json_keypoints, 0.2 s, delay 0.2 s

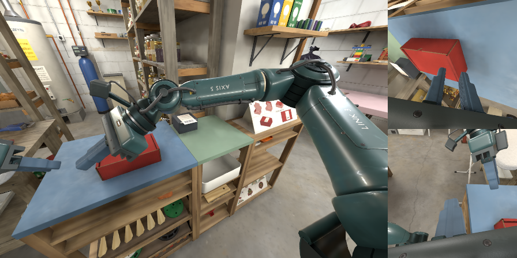R 364 110 214, -10 85 -52, 94 25 24, 0. L 466 242 149, 46 -48 -75, 36 87 -33, 22. Base. Camera 114 -30 405, 81 -29 -51, -34 -94 0
{"right": {"points": [376.1, 8.2, 275.9, 355.0, 107.8, 211.6, 373.7, 112.9, 216.4]}, "left": {"points": [411.2, 299.7, 239.4, 473.6, 260.9, 142.1, 458.1, 224.0, 156.2]}, "base": [0.0, 0.0, 0.000]}

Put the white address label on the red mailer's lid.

{"right": {"points": [458.9, -49.7, 285.1, 490.6, 66.5, 283.2, 507.7, 59.9, 274.7]}, "left": {"points": [411.6, 299.8, 239.4, 473.8, 260.8, 142.1, 458.3, 223.9, 156.2]}}
